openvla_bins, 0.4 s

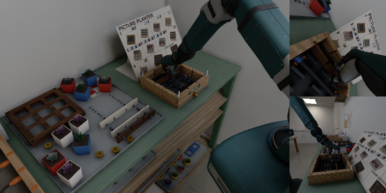R 127 -120 1163, 21 54 81, -69 -50 52, 15, tips 16 24 125, 16 63 125, 6 44 74. Base. Camera 730, -1 -76 -65

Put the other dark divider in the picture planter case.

97 154 68 113 119 140 22 128 132 127 128 128 128 128 128 128 128 128 128
